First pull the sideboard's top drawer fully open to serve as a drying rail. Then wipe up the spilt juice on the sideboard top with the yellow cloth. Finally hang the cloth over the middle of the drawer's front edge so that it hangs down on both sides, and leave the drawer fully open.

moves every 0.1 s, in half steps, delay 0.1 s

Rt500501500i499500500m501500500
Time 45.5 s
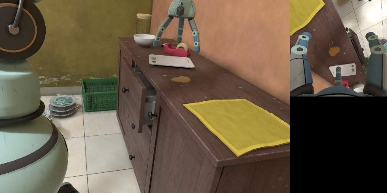C526 R531540450500600500426500568142t500418647i571541647m429541647e473442395

R494504503500498498500t500512500i490494500m510494500
R487510506499496494500
R474522513498492488500t500510499i491495499m509495499
R459536521497488480500t500507499i491495499m509495499
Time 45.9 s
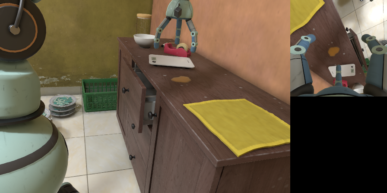C526 R530542451503600499425503566125t500429647i561535647m439535647e472442395

R448546529495486474500t500506500i490495500m510495500
R441552533495484472500t500505500i490494500m510494500
R437554534495482470500t500506500i489494500m511494500
R435554534495480470500t500507500i490494500m510494500
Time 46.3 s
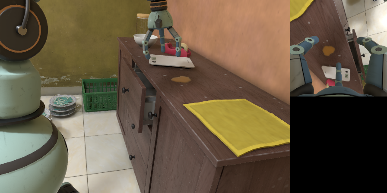C526 R518553457523597497420521556103t500437647i550529647m450529647e466441399

R435554534497480470500t500508500i490494500m510494500
R437556534497482470500t500509500i490494500m510494500
R439556533495482470500t500509500i490494500m510494500
R437556534495482470500t500509500i491495500m509495500
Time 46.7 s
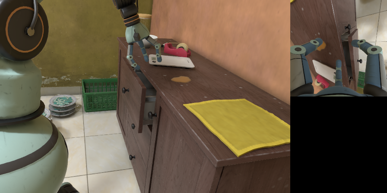C526 R504565465545589498420541543077t500447646i537522647m463522647e460444407

R439556533495482470500t500511500i496497500m504497500
R439556533496482468500t500512500i497498500m503498500
R439556533496480468500t500501500i498499500m502499500
R437556536495480470500t500507498i487493496m513493496
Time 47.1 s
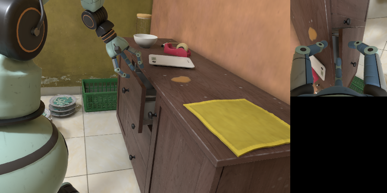C526 R491577472564576503426561530058t500461647i531518647m469518647e453453422

R437558536495482472500t500505500i499500500m501500500
R432564539497482470500t500509498i492495497m508495497
R434566542497480470500t500501501i506503502m494503502
R441566543495480470500
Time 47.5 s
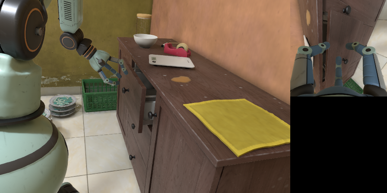C526 R477590481579560511439577518043t500467645i524514645m476514645e440470437

R450562541495482470500
R459560542495480470500
R469556542495480470500
R479554542497480470500
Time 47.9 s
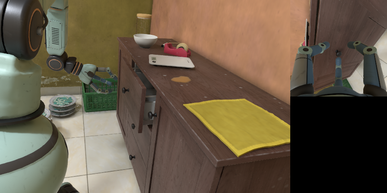C526 R467603491588542520456590506054t500465647i530517647m470517647e428493447

R489550541497480470500
R499544539495480470500
R509540539495480470500
R518534535495482474500
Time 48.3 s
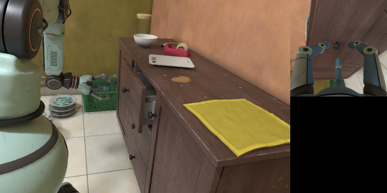C526 R465613500592522532477597498054t500465647i530517647m470517647e423516450

R519526527497486480500
R516516520498490486500
R510508510499494492500
R505504503
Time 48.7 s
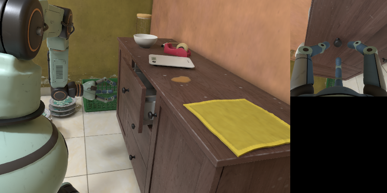C526 R468618506591510540491599494054t500465647i530517647m470517647e425530450

R502500502
hold
hold
R505500503
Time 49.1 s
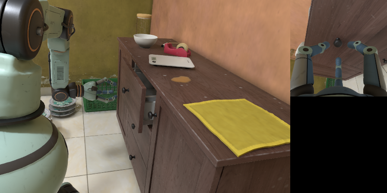C526 R468618506591510541492599494054t500465647i530517647m470517647e425531450

R512502508
R523506516
R534510522
R539510524
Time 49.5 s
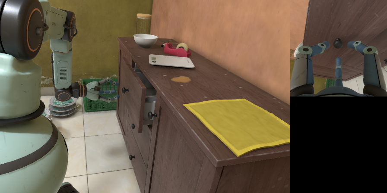C526 R472619509591510541492599494054t500465647i530517647m470517647e427532450

R536508522
R531504517
R528502511t500501500i498499500m502499500
R526500508t500505500i495497500m505497500
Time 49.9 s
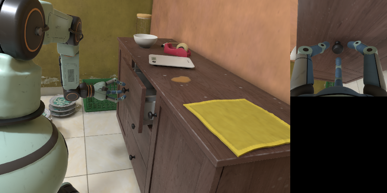C526 R480620513591510540492599494054t500465647i530517647m470517647e432536450

R521500506
R513500504t500505500i495497500m505497500
Rt500505500i495497500m505497500
Rt500505500i495497500m505497500
